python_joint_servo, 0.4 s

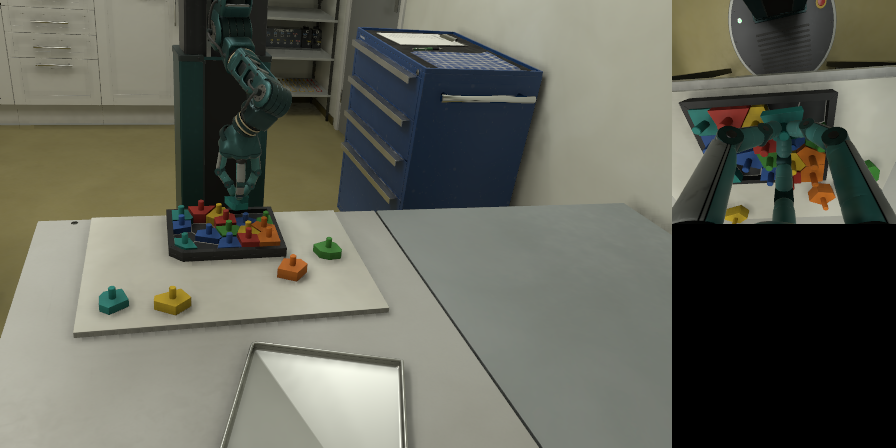R joints -8 -19 97 -27 -108 -44, 207 -30 90, 0 0 -100, 65 76 0, 7, tips 0 -12 151, 11 6 151, -10 6 151. Torso joints 826. Base. Camera 1451 -353 691, -81 37 -46, 37 92 10
arm.servo_j([-0.135, -0.325, 1.699, -0.470, -1.894, -0.763])
arm.gripper.move(0.007)
arm.move_thumb(0.000, -0.012, 0.151)
arm.move_index(0.011, 0.006, 0.151)
arm.move_middle(-0.010, 0.006, 0.151)
torso.move(0.826)
base.move(0.000, 0.000, 0.000)

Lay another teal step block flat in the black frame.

arm.servo_j([-0.120, -0.309, 1.679, -0.456, -1.907, -0.749])
arm.gripper.move(0.000)
arm.move_thumb(0.000, -0.005, 0.148)
arm.move_index(0.001, -0.002, 0.145)
arm.move_middle(0.000, -0.002, 0.145)
